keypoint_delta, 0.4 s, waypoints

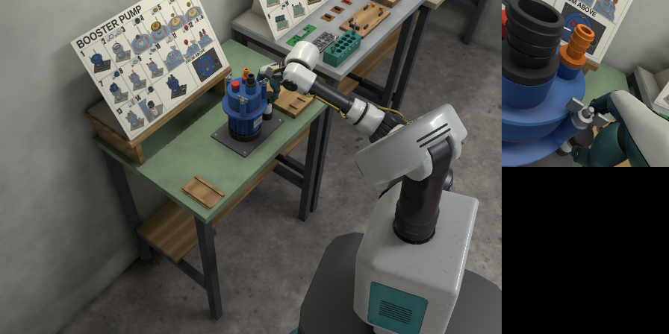R 48 1022 1121, -9 99 -7, -59 0 81, 30, tips 15 24 124, 23 68 125, 7 68 125, -10 42 56, -22 42 51. Base. Camera 1898, 0 77 63, 100 0 0

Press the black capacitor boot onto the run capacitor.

R500506499491500514509500490t503519495i499490497m499491497r500500500l501499500 B500500500
